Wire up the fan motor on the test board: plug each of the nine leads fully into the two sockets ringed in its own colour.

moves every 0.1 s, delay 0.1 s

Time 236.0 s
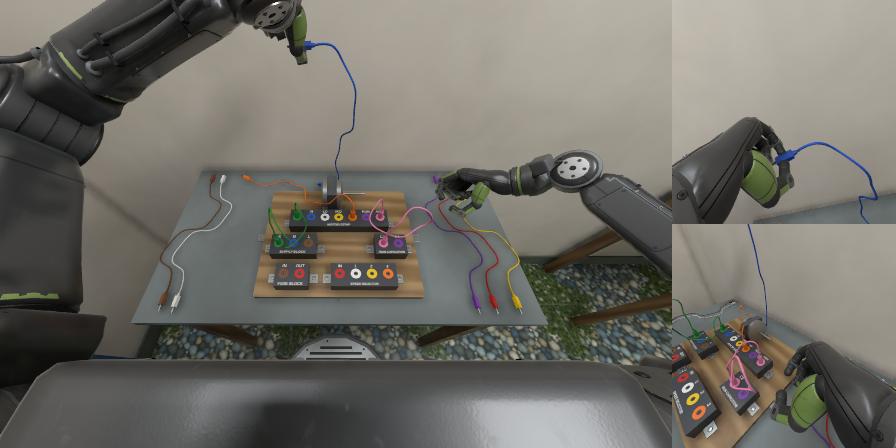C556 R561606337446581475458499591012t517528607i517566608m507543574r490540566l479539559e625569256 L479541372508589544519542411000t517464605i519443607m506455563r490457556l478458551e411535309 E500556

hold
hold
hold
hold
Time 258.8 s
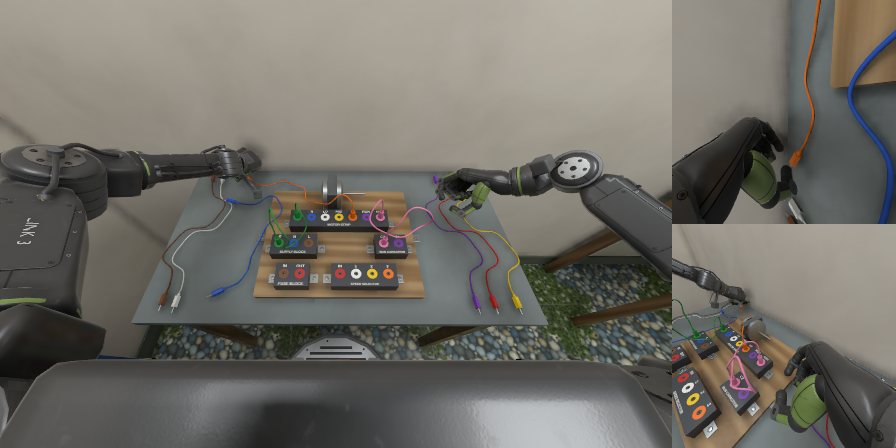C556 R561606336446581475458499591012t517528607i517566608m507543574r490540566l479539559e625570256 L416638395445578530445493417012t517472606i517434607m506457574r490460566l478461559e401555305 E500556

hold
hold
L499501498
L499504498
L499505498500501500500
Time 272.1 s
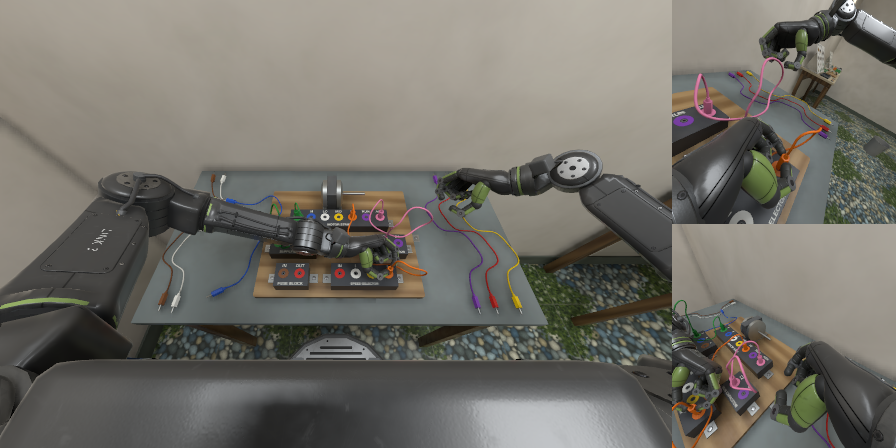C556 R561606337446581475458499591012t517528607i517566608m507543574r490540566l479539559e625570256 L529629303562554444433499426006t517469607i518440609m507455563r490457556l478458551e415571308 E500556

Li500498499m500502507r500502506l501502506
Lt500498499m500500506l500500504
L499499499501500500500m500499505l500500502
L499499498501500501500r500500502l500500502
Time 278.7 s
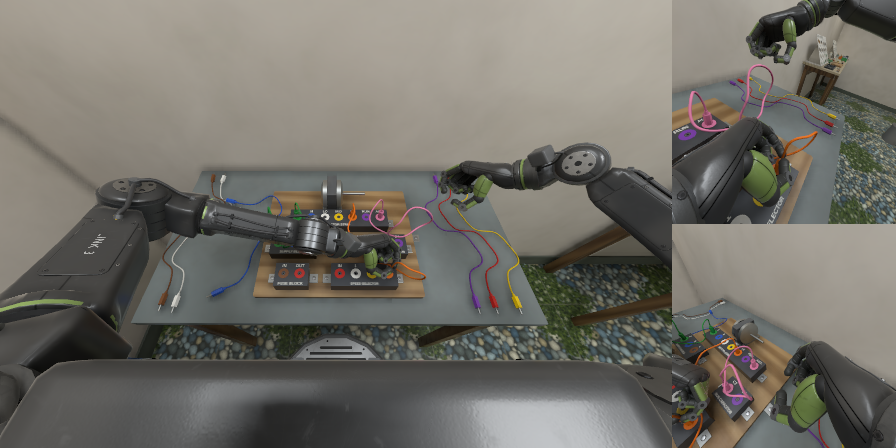C556 R561601340450585482467500594012t517528607i517566608m507543574r490540566l479539559e625567257 L530627303556567451433502426000t518464605i519443606m507456567r490459561l479461556e414573307 E500556

R512474522502521484500 L497497501499500501500t500503500i500497500m500500502r500500502
R518483516501523483500 L495489502m500500505l500500501
R522493506500523483500 L493480503500499500500i500501500r499500502
R526504493498523482500 L491470505
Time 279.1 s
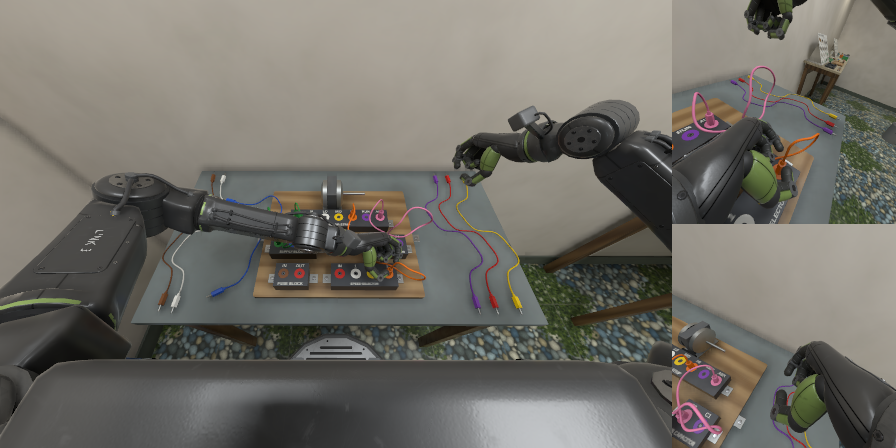C556 R568591349468595497497502600012t517528607i517566608m507543574r490540566l479539559e624564263 L529625303555567450433500426013t517473607i518434607m506456571r490459564l479461559e413570308 E500556

R528512481497523482500 L491461506501499501500r500501501
R527516473495522483500 L491453506501498502500r500501501
R526519466493522484500 L489450505501497502500e491452501
R524519461491523484500 L484451506502497502500r500500501
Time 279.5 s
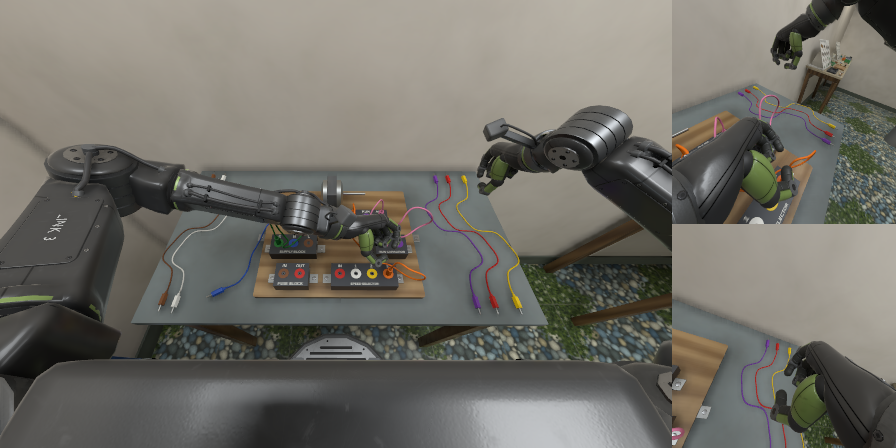C556 R580596343493600500531503595012t517528607i517566608m507543574r490540566l479539559e625563262 L525609307556568452435500424012t517472607i517434608m506456574r490460565l478461560e409556309 E500556

R519521457490523485500 L475460507502496502500
R514523454489522485500 L464471511502495502500
R508523458488520488500e496509505 L460485512501496502500
R501519468490515492500e496505508 L466494510501497502500
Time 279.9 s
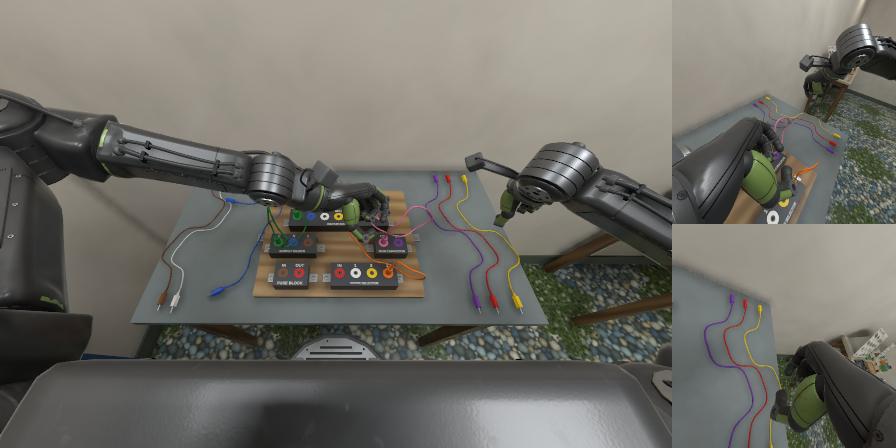C556 R590605325513598485562503578012t517528607i517566608m507543574r490540566l479539559e625564260 L515591311556571458440500420012t517472607i517434608m506456574r490460566l478461560e400536304 E500556

R497516476492510494500e498496510 L473500508
R497515479493509496500e499484513 L476504507500499501500e485495487
R497514479494509496500e499478515 L475503508501498501500e481505486
R495514478493510496500e496479518 L473504507501498502500e479509484
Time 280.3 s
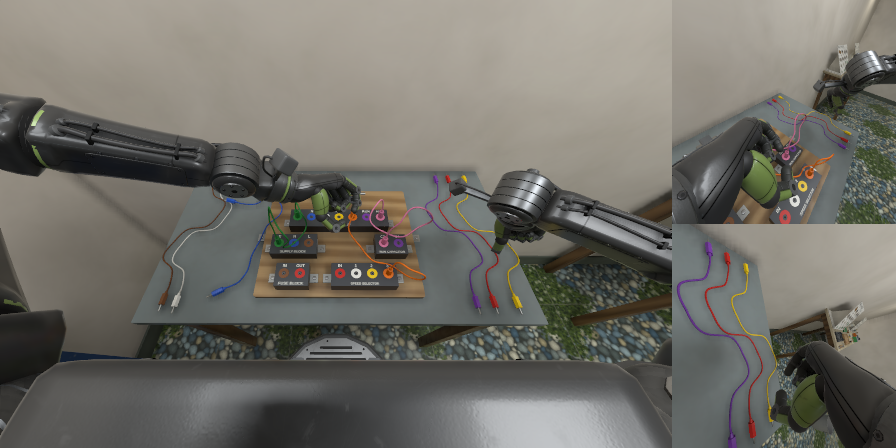C556 R591613313518594471576505564012t517528607i517566608m507543574r490540566l479539559e624562264 L502591316556573461443500418012t517472607i517434608m506456574r490460566l478461560e392529297 E500556

R491517476492511496500e493483523 L469505508501498502500e478511482
R489519474491512496500e490489525 L466507510501498502500
R489520473491512496500e488493525 L464507510501498502500
R488525472490513496500e485501526 L456509513501497502500
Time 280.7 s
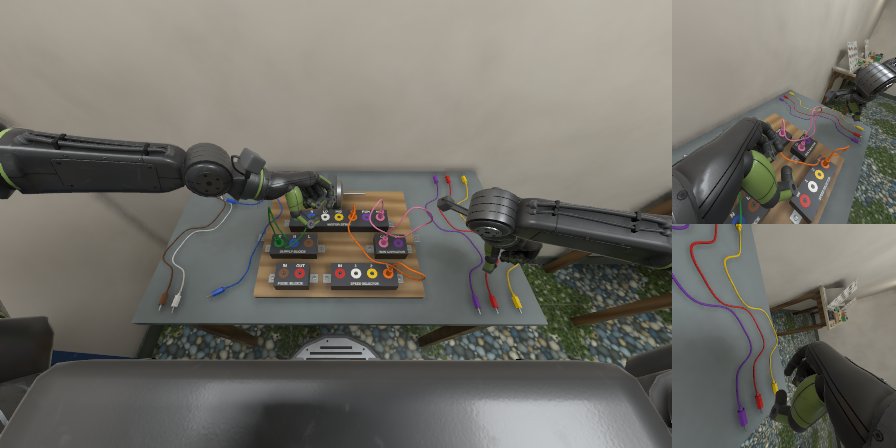C556 R588621303518589458586506551012t517528607i517566608m507543574r490540566l479539559e622555273 L489594320556575464446499416012t517472607i517434608m506456574r490460566l478461560e382534288 E500556

R487529471489514496500e481506528 L446511516502496502500
R490528477490513496500e484505524 L440512518502496503500
R494523486493509498500e488508515 L440513518502496503500
R497516493496505500500e492508508 L441513517502496503500
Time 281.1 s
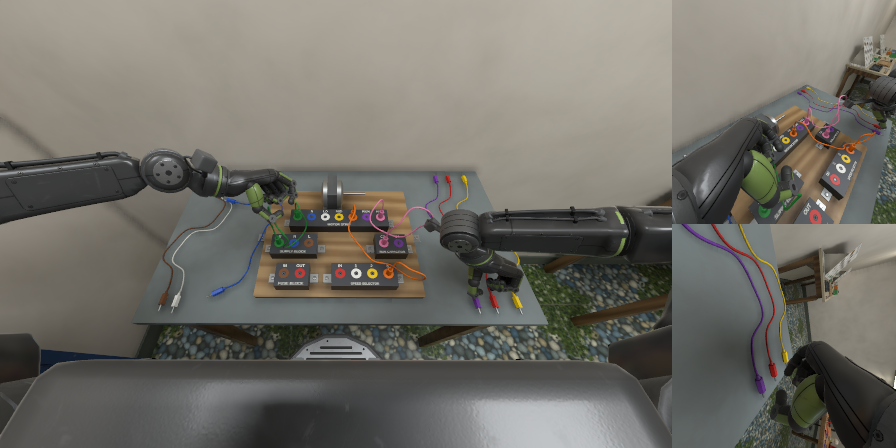C556 R583632291514581442595506532012t517528607i517566608m507543574r490540566l479539559e615556284 L466599327555577468451499413012t517472607i517434608m506456574r490460566l478461560e371543274 E500556

R499510497498502500500 L443512516501496503500
L450510515501497503500
R501501499 L460508512501497503500
L472505508501498502500
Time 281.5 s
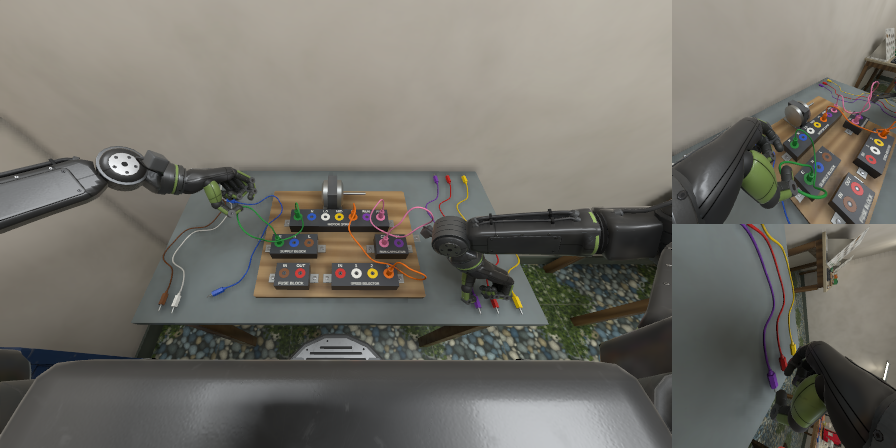C556 R582637289512578438596507527012t517528607i517566608m507543574r490540566l479539559e613558287 L441605334554580473456499410012t517472607i517434608m506456574r490460566l478461560e367548263 E500556

L482503505501499501500
L491501502
L498500500
hold
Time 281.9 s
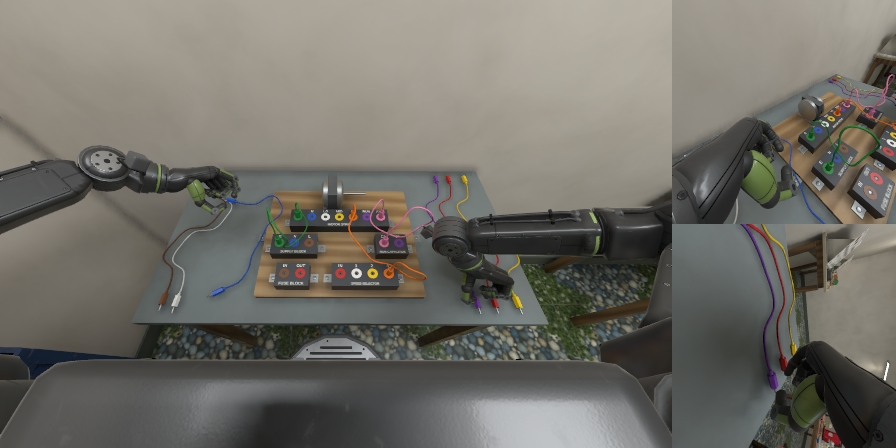C556 R583638289512578439596507527012t517528607i517566608m507543574r490540566l479539559e613558287 L432607337553581475458499409012t517472607i517434608m506456574r490460566l478461560e366549261 E500556

hold
hold
hold
R501499499 L502499499
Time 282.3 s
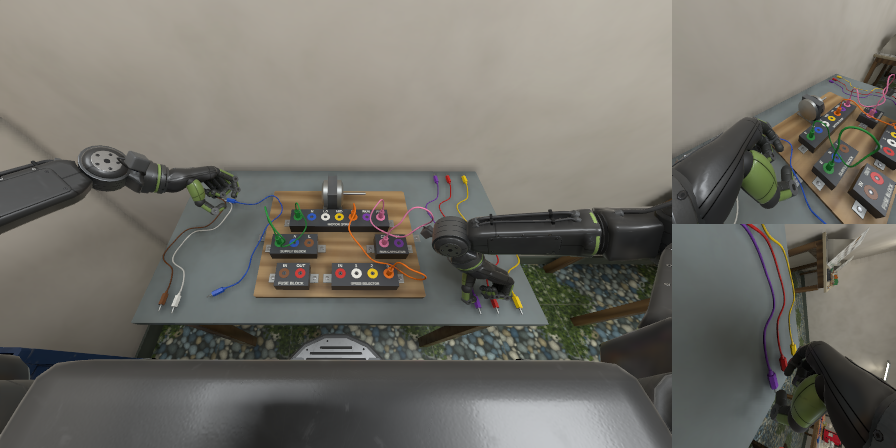C556 R582638289512578439596507527012t517528607i517566608m507543574r490540566l479539559e613558287 L432607337553581475458499409012t517472607i517434608m506456574r490460566l478461560e366549261 E500556

hold
hold
hold
L501496499501500500500
L502495499
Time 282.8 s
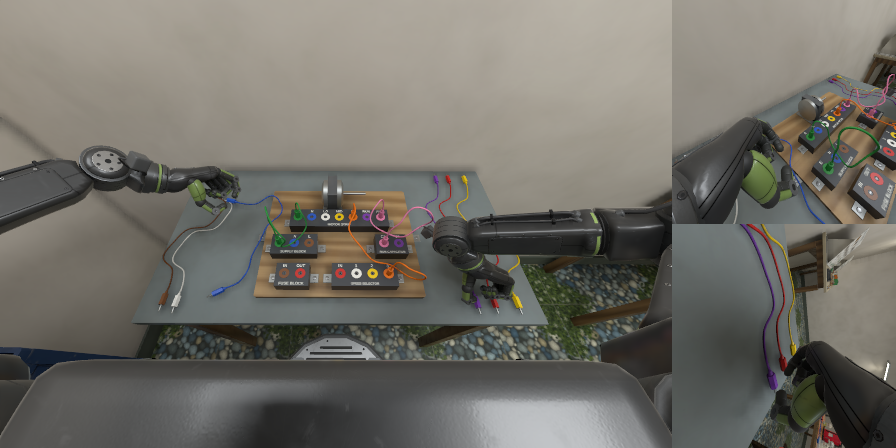C556 R583638289512578439596507527012t517528607i517566608m507543574r490540566l479539559e613558286 L433607337553581475458499409012t517472607i517434608m506456574r490460566l478461560e366549261 E500556

L501496499
hold
hold
hold
R501501500
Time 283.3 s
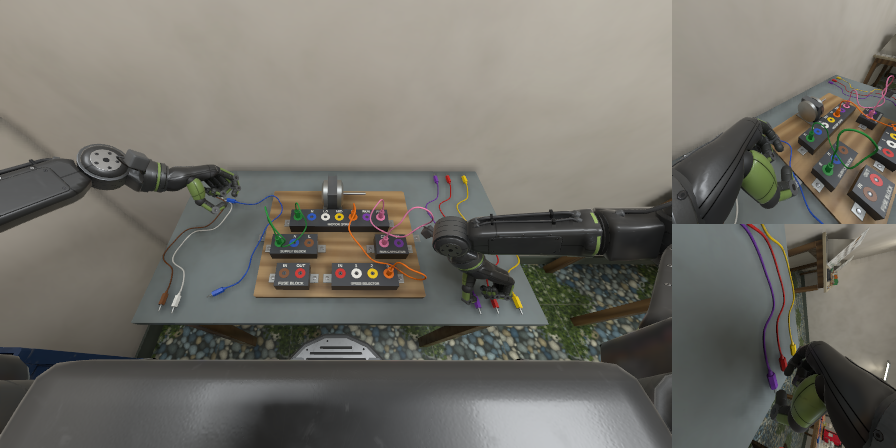C556 R583638289512578439596507527012t517528607i517566608m507543574r490540566l479539559e613558286 L433606337553581475458500409012t517472607i517434608m506456574r490460566l478461560e366548261 E500556

R501503500
R500505500500501500500
R500505501
R500505500
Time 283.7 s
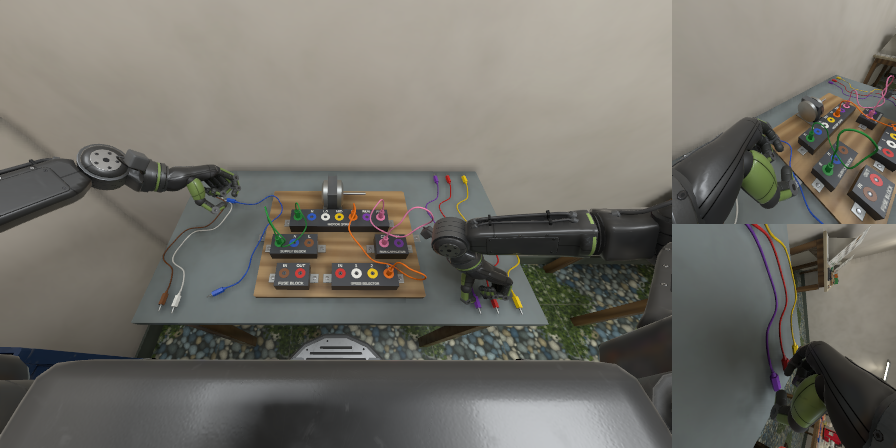C556 R583639290511578438596507526012t517528607i517566608m507543574r490540566l479539559e613559287 L433606337553581475458500409012t517472607i517434608m506456574r490460566l478461560e366548261 E500556

R500505499
R501505499
R501505499
R501505499
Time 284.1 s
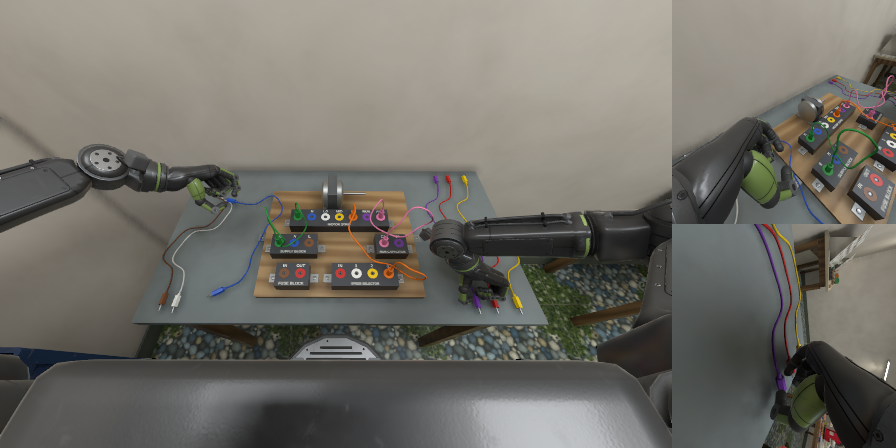C556 R583642290511578438596507526012t517528607i517566608m507543574r490540566l479539559e612560287 L433606337553581475458500409012t517472607i517434608m506456574r490460566l478461560e366548261 E500556

R500505500
R500504500
R500499499
hold
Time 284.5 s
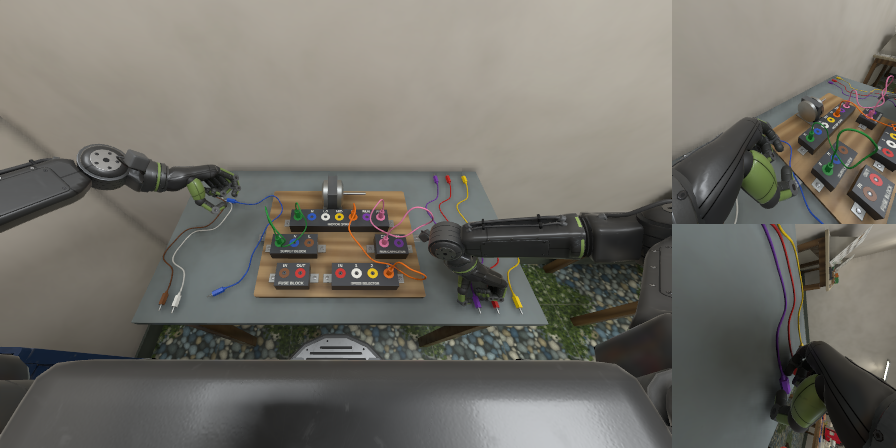C556 R583643290511578438596506526012t517528607i517566607m507543574r490540566l479539559e612561288 L433606337553581475458500409012t517472607i517434608m506456574r490460566l478461560e366548261 E500556

hold
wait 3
R500500500t500504500i500496500
R500501501t500505500i501495500
Ri501495500
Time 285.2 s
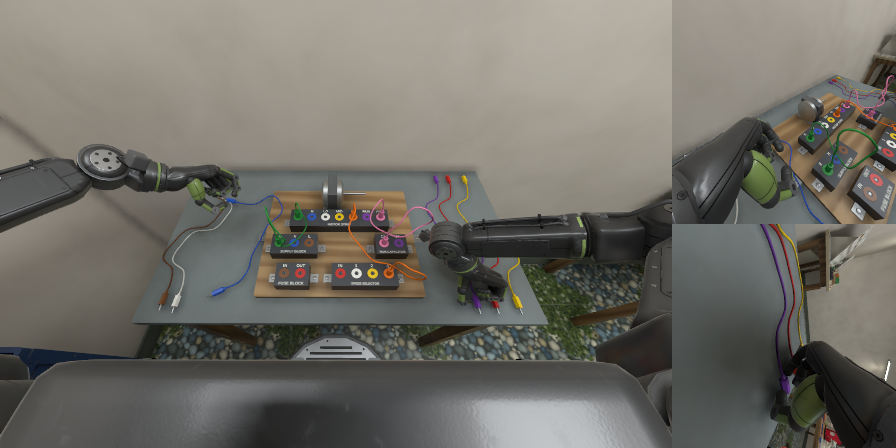C556 R583643290511578438596507526011t517528607i517565608m507543574r490540566l479539559e612561288 L433606337553581475458500409012t517472607i517434608m506456574r490460566l478461560e366548261 E500556

Ri501495500
Ri500495500
Rt500502499i500495500
Rt501503497i501496498m500500499
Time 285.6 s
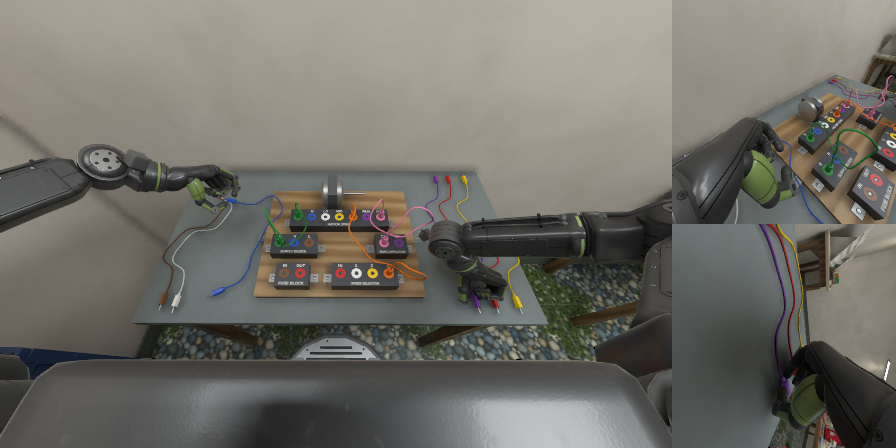C556 R583643290511578439596507526004t517532607i518560608m507543574r490540566l479539559e612561288 L433606337553581475458500409012t517472607i517434608m506456574r490460566l478461560e366548261 E500556

Rt502513492i503488492m500500497r500500498l500501498
Rt503522486i504481486r500500497l501500497
Rt503523485i504480486m500500497l501501497
Rt503525485i503478486m500500497r500500497l501501498
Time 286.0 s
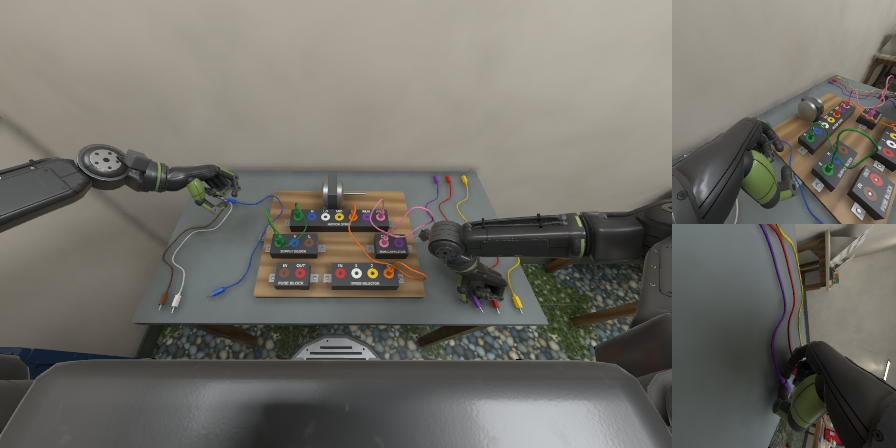C556 R583643290511578439596507526001t518534605i520558606m507543572r490540564l479539558e612561288 L433606337553581475458500409012t517472607i517434608m506456574r490460566l478461560e366548261 E500556

Rt504525484m500500497r500500497l501501498
Rt504524484i505479486m500500497l500500498
R501498498t504525482i505478484m500500497r500500497l500500498
R502494498m500500497l500500498
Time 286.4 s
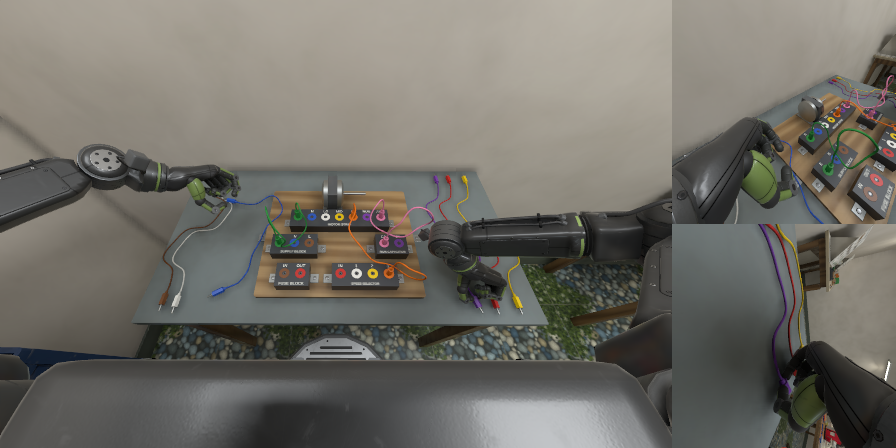C556 R583643290511578439596507526001t517534606i519558607m507543568r490540561l479540555e612561288 L433606337553581475458500409012t517472607i517434608m506456574r490460566l478461560e366548261 E500556

R506487499502498500500t504524483i505479485m500500497r500501497l500501498
R511480501504496501500t503520487i504482488m500500497r500501497l500501498
R516473508507493502500t503515490i503486491m500500497l500501498
R517467518510489503500t502511493i502489494m500501498r500501498l500501498
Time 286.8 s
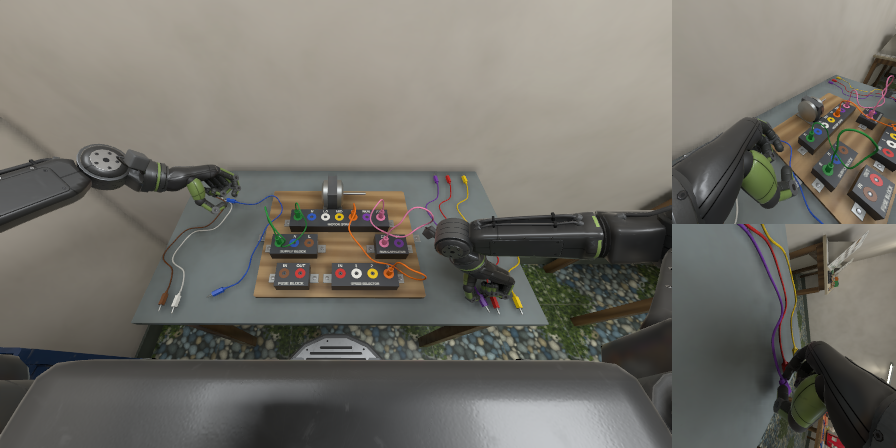C556 R585638291512580441595507529001t517535607i518558607m507543564r490541558l479541552e615558284 L433606337553581475458500409012t517472607i517434608m506456574r490460566l478461560e366548261 E500556

R511463530512486505500
R505461540514483507500m500502499r499501499
R500462546515482508500e509481482
R497463548515482509500t501513492i503488493m500501500r499502500e507484484
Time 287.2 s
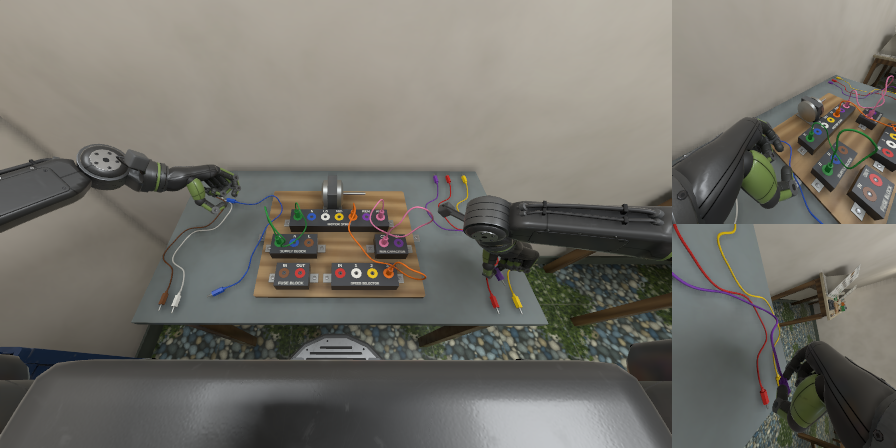C556 R590623304516590459587507549002t518534606i518558607m507544562r490542556l478542550e622549274 L433606337553581475458500409012t517472607i517434608m506456574r490460566l478461560e366548261 E500556

R489467548515481510500t501516490i503486491e505488489
R481473546515480512500t502518488i503484489r500501500l500500501e501493494
R473480546514480513500t503520487i502482487
R468488546513480514500t503523485i504480485
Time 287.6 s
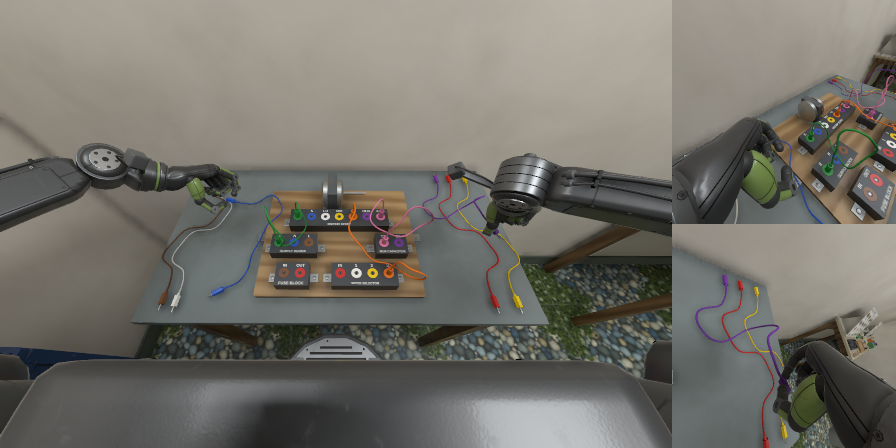C556 R585608326510598484568505573002t518534606i519558607m507545562r490543556l478542550e624543270 L433605337553581475458500409012t517472607i517434608m506456574r490460566l478461560e366548261 E500556

R461494544512480516500t503525482i505478483
R456499540511479517500
R453501534509479518500
R452501528507480518500e493504515
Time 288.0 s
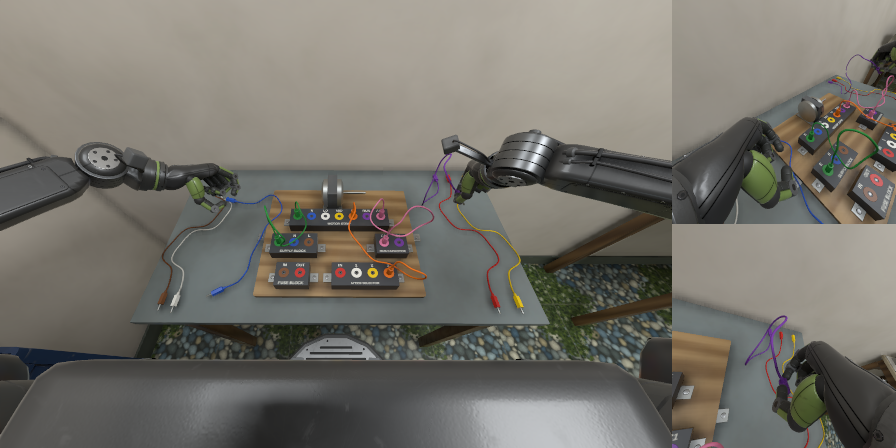C556 R568605346489599501541503591002t519534607i519557607m507545562r490543556l478542551e622543274 L433605337553581475458500409012t517472607i517434608m506456574r490460566l478461560e366548261 E500556

R451500522506480519500e491504516
R450501517505480520500e490504516
R452503509503479520500
R454502501501479520500
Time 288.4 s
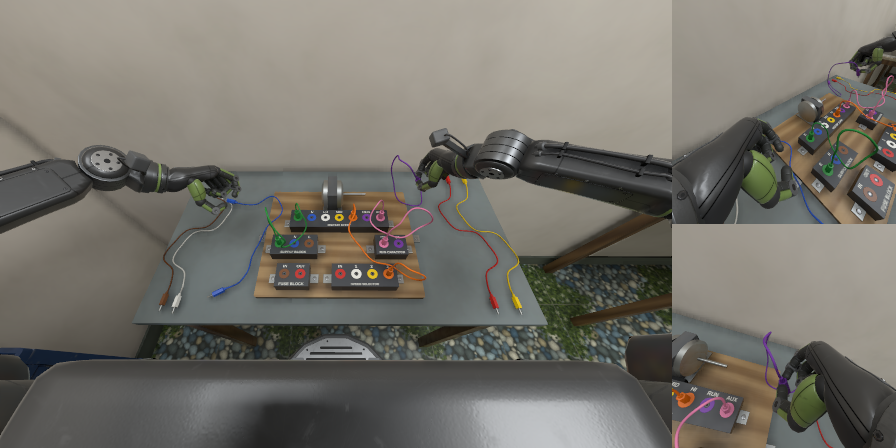C556 R545606357462593502510502599002t519535607i519558607m507545562r490543556l478542551e618545280 L433606337553581475458500409012t517472607i517434608m506456574r490460566l478461560e366548261 E500556

R459502493499480520500
R464504487498481519500e494523507
R470508487497481518500e493539505
R476513488496481517500t502523483i505479484e490549503
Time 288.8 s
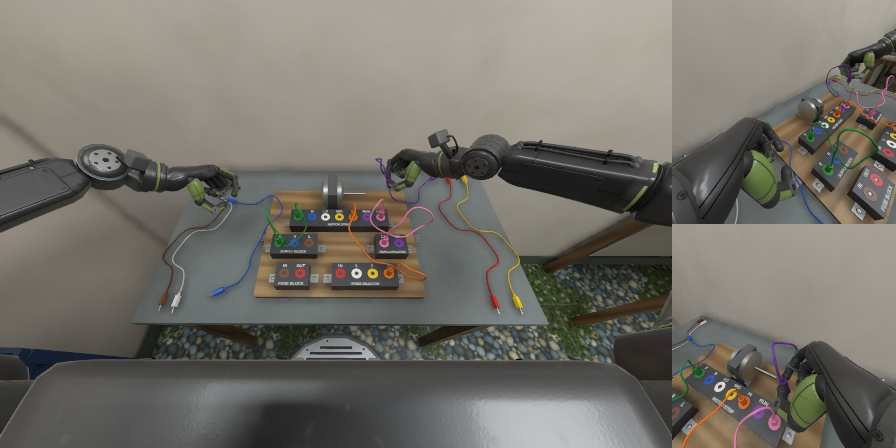C556 R527606355440579486478501598002t519535607i519558607m507545562r490543556l478542551e615551285 L433606337553581475458500409012t517472607i517434608m506456574r490460566l478461560e366548261 E500556

R482518491496483515500t502524482i505478483e486546504
R487523492496486513500t501521486i504481487l500500499
R492523492497490509500t501517489i503485490m500500498r500501498l500501498
R497521492498494505500t501514492i503486493
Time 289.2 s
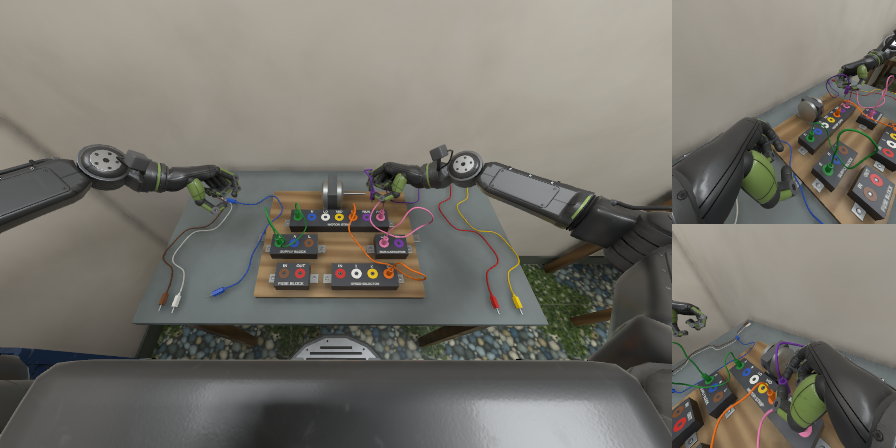C556 R518613350430562465455500589002t519535607i519557607m507545562r490543556l478542551e609570287 L433606337553581475458500409012t517472607i517434608m506456574r490460566l478461560e366548261 E500556

R499516492499497503500i502487493m500500499r500501499l501500500
R500510494500499501500m500500501r500500501
R501505497
hold
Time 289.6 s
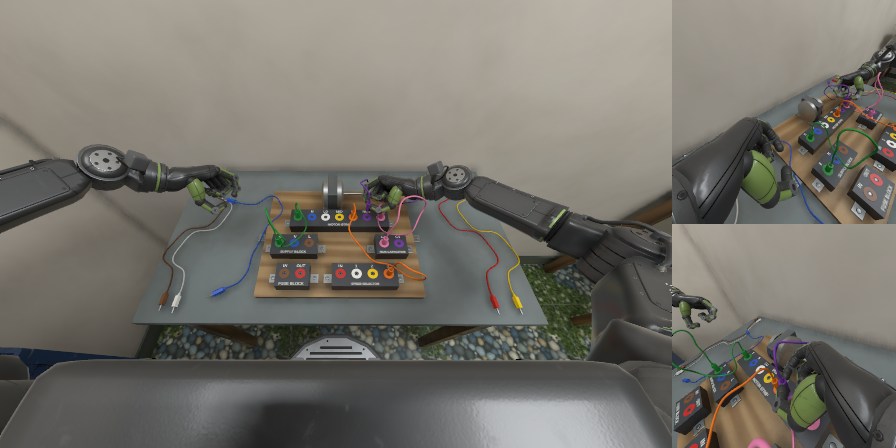C556 R517621347429558460450499586002t519535607i521557608m507545561r490544555l478542550e607577286 L433606337553581475458500409012t517472607i517434608m506456574r490460566l478461560e366548261 E500556

R501500499
hold
hold
hold
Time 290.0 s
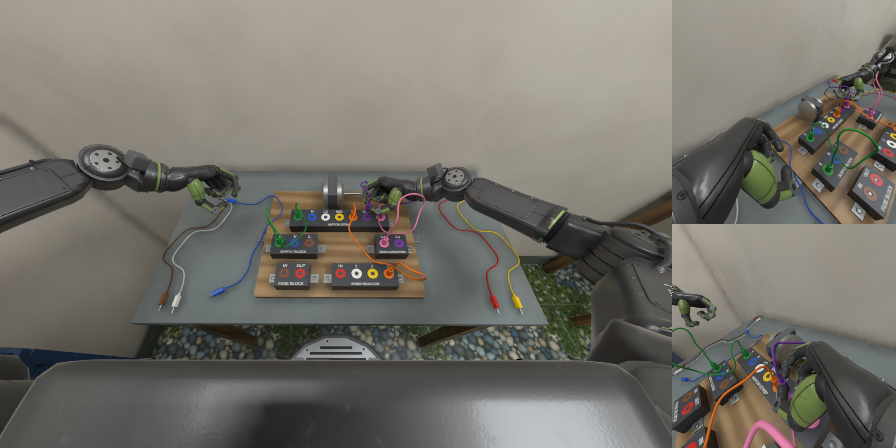C556 R517621347429558460450499587001t518535607i522557608m507546562r490544555l478542550e607577286 L433606337553581475458500409012t517472607i517434608m506456574r490460566l478461560e366548261 E500556

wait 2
R501500499
R501502499501500499500
R501504499501500498500
R500504499501500498500
R500505499500500498500
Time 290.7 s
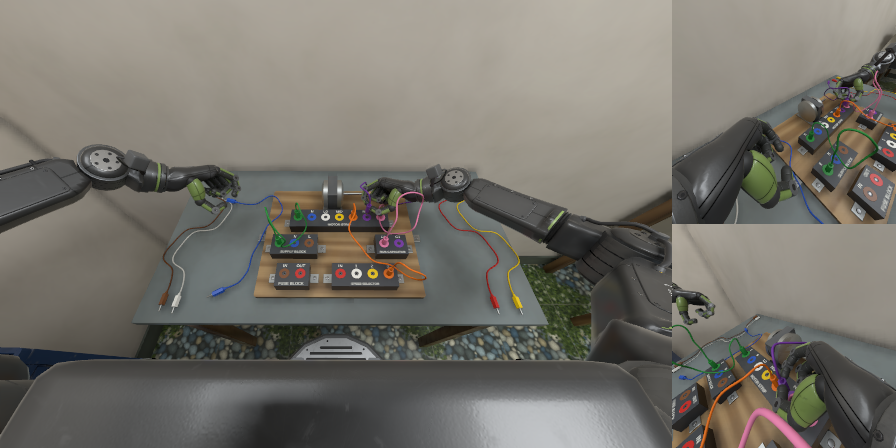C556 R517623347430559460450499586001t518535607i522557608m507546562r490544555l478542550e607577286 L433606337553581475458500409012t517472607i517434608m506456574r490460566l478461560e366548261 E500556

R501504499500500498500
R501503499
R501503499
R501503499
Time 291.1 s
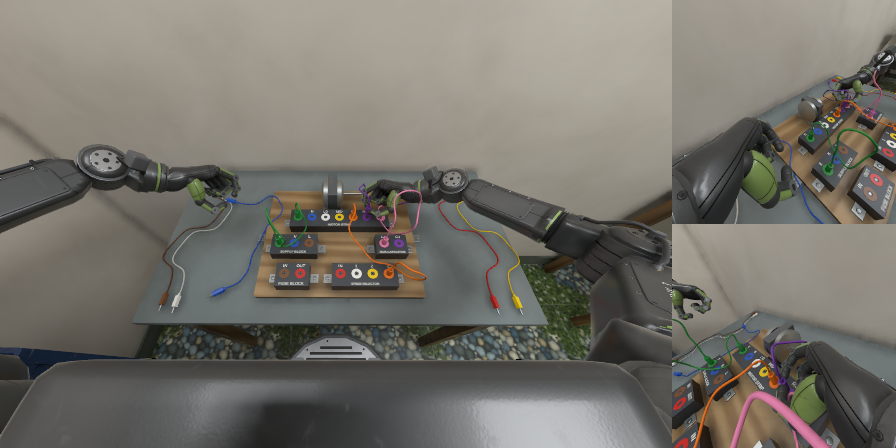C556 R517625347432561460450500587001t518535607i522557608m507546562r490544555l478542550e607577286 L433606337553581475458500409012t517472607i517434608m506456574r490460566l478461560e366548261 E500556

R501502499
R500502499
R500502499
R500502499t501515492i500486492m500500501l500500501
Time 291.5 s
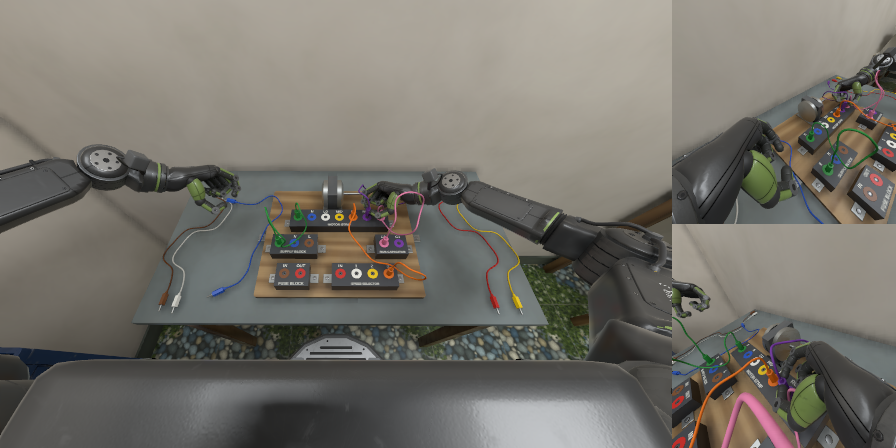C556 R517626347432561460450500587001t518535606i522557608m507546562r490544555l478542550e606578286 L433606337553581475458500409012t517472607i517434608m506456574r490460566l478461560e366548261 E500556

Rt501518490i500484490
Rt502520487i502481487
Rt502523485i505479484
Rt503525483i506477482
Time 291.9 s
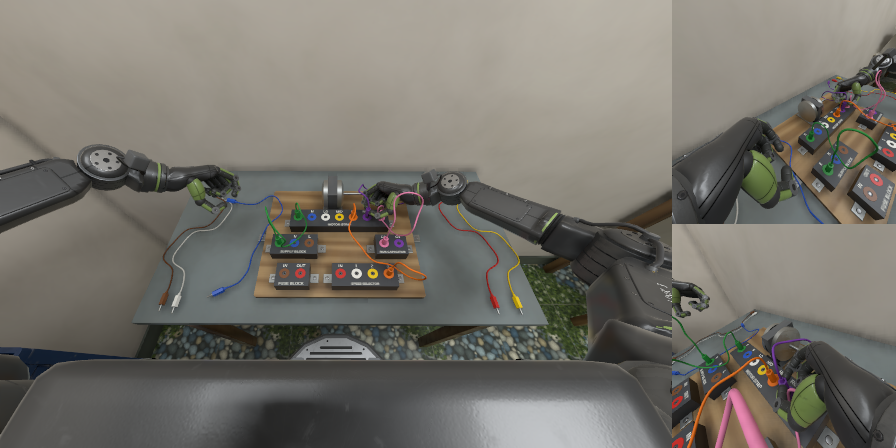C556 R517627347432561460450500587002t518535607i518557609m507546563r490544556l478542551e606578286 L433606337553581475458500409012t517472607i517434608m506456574r490460566l478461560e366548261 E500556

Rt503527481i506475480
hold
hold
hold
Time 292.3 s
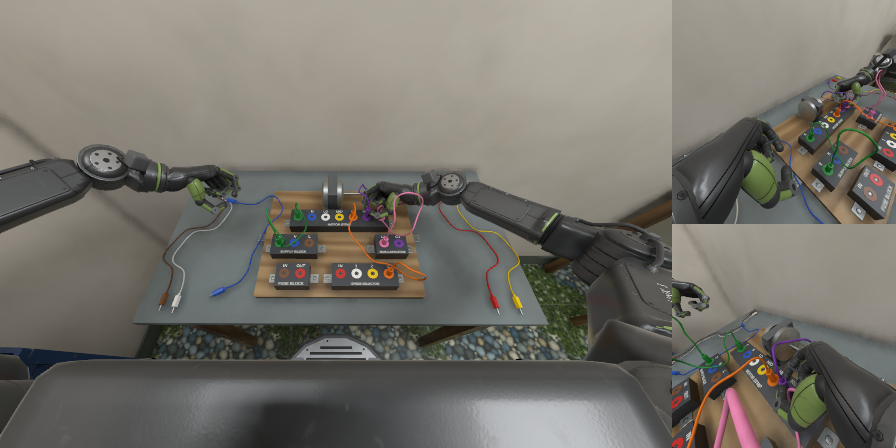C556 R517627347432561460450500587002t518535607i518558609m507546563r490544556l478542551e606578286 L433606337553581475458500409012t517472607i517434608m506456574r490460566l478461560e366548261 E500556

hold
hold
hold
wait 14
R501503498
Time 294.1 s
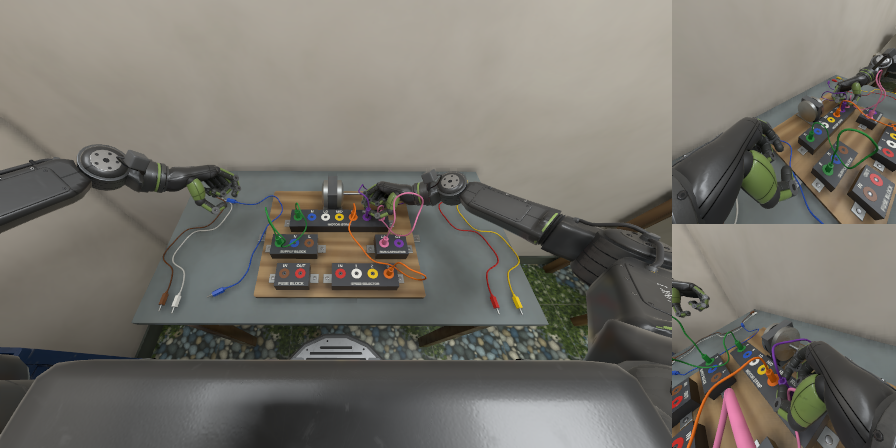C556 R517627347432561460450500587002t518535607i518558609m507546563r490544556l478542551e606578286 L433606337553581475458500409012t517472607i517434608m506456574r490460566l478461560e366548261 E500556

R501505498
R500506498
R500504498
R501504498
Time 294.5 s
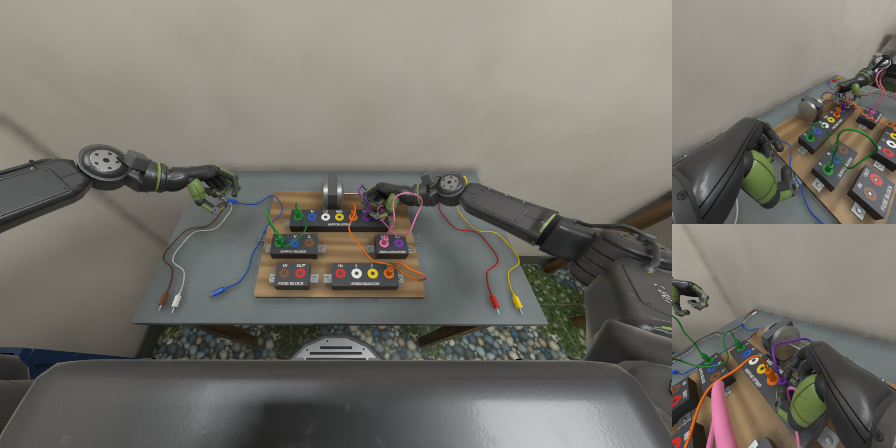C556 R517628347432561461450500587002t518535607i518558609m507546563r490544556l478542551e605579286 L433606337553581475458500409012t517472607i517434608m506456574r490460566l478461560e366548261 E500556

hold
hold
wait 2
R501499499500500500500
hold
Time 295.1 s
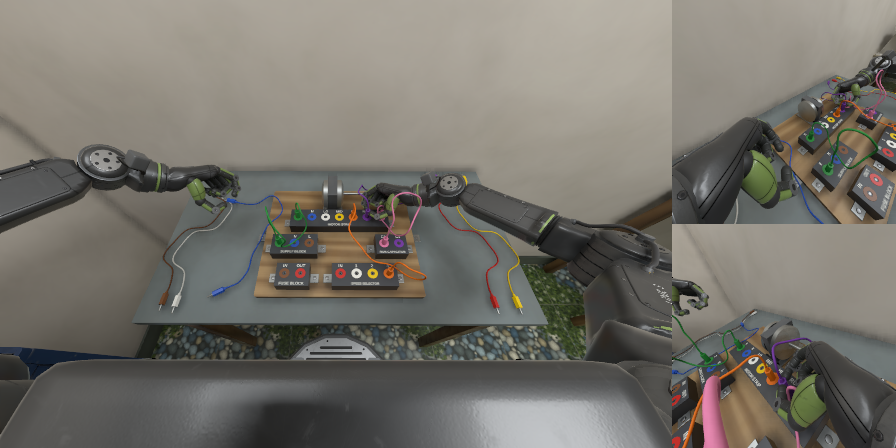C556 R517628347432561461450500587002t518535607i518558609m507546563r490544556l478542551e605579287 L433606337553581475458500409012t517472607i517434608m506456574r490460566l478461560e366548261 E500556

hold
hold
hold
Rt503525482i505476482m500499501r500499501l501499501
Rt502514492i503487491m500499505r500499502l500500502
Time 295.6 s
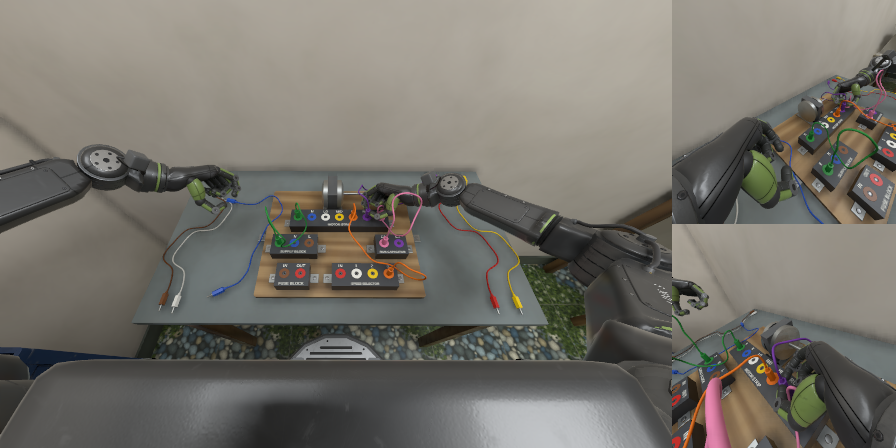C556 R517628347432562461450500587001t518535607i518558609m507546563r490544556l478542551e606579286 L433606337553581475458500409012t517472607i517434608m506456574r490460566l478461560e366548261 E500556

Rt500501498i500501497m500498508r500496506l501497505
Rt499495500i499506499m500500506r500497509l501498504
Rt499494500i499507499m500500503
Ri499506500m500500502l500500502
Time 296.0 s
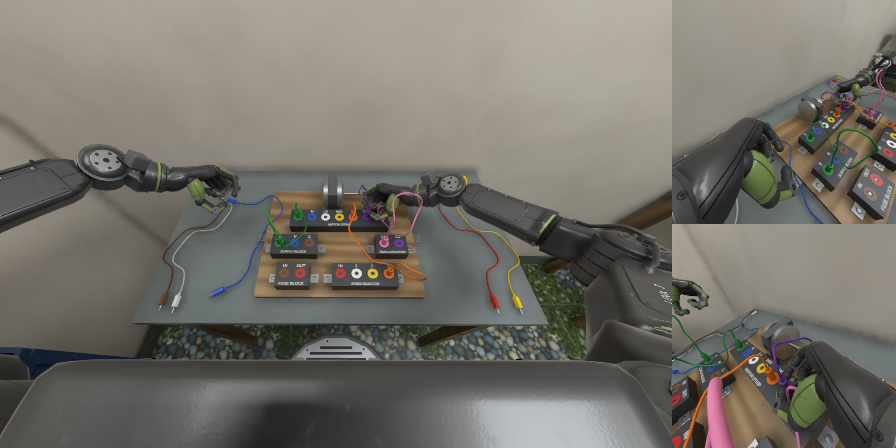C556 R517628347432562461450500587005t518533606i518561607m507544570r490540563l478540555e606579286 L433606337553581475458500409012t517472607i517434608m506456574r490460566l478461560e366548261 E500556

Rt500497500i500502500m500500502
Rm499500504l500500502
R500499499i500499501
R500500498t499500500m500500502l500500502
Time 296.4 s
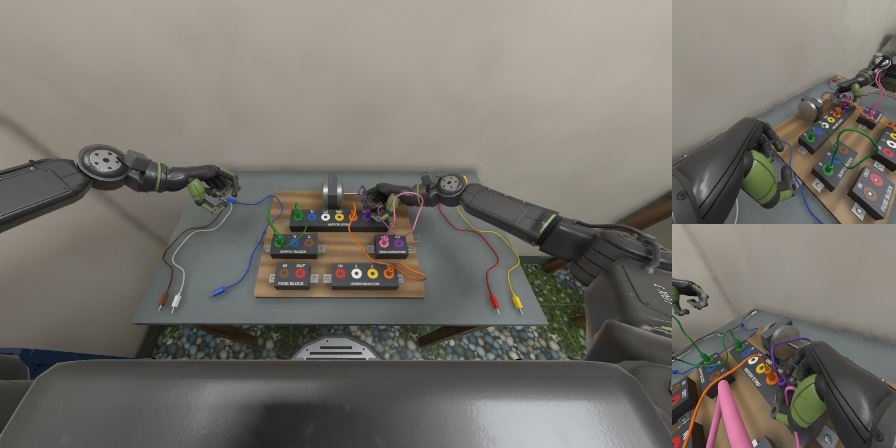C556 R517628347432561461450500587010t518529607i518565607m506544573r490540566l478540557e606579286 L433606337553581475458500409012t517472607i517434608m506456574r490460566l478461560e366548261 E500556

R500497497501500498500i500499500
R499491497502500497500
R499487498503500497500t500501500l501500501
R499489499502500497500
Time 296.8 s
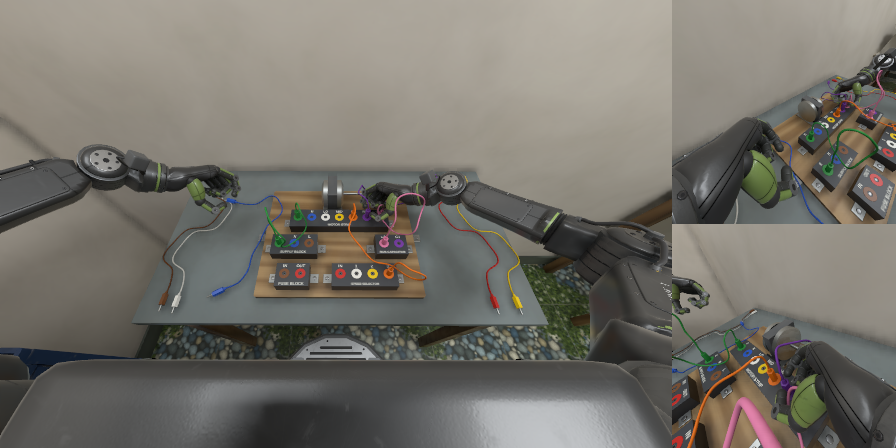C556 R516626347434564462450500587010t517529607i518564608m506544574r490540566l478540559e606577286 L433606337553581475458500409012t517472607i517434608m506456574r490460566l478461560e366548261 E500556

R500493499501500498500
R500496499t500501500
hold
hold
Rt501501499
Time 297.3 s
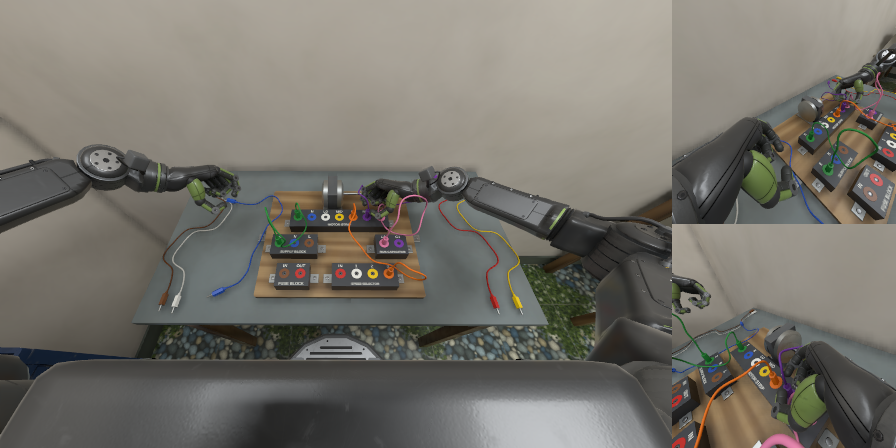C556 R516624347435566463450500587009t517530607i518564608m506544574r490540566l479540560e607575287 L433606337553581475458500409012t517472607i517434608m506456574r490460566l478461560e366548261 E500556

Rt500505499i500495500
Rt500505500
Ri501495500
Ri501495500
Rt500501500i501495500
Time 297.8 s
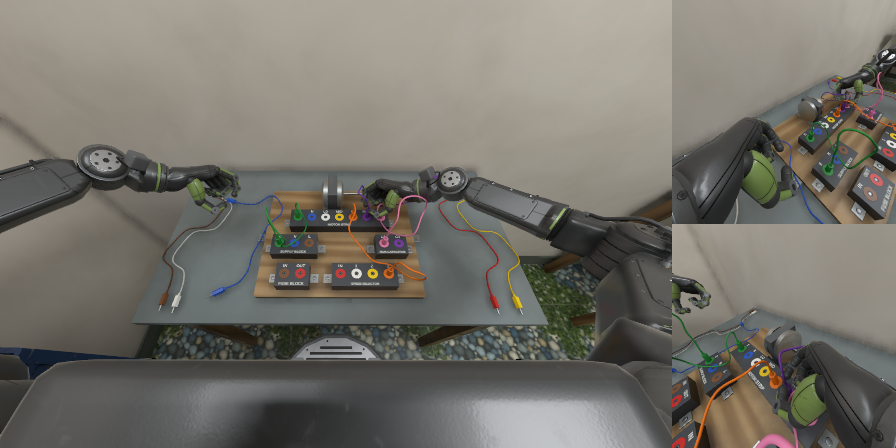C556 R516624347435566463450500587002t517534607i518559608m507544574r490540566l479540560e607575287 L433606337553581475458500409012t517472607i517434608m506456574r490460566l478461560e366548261 E500556

Rt500502500i500495500
Rt500503500i500495500
Rt500503499i500495499
Rt500504500i501495499
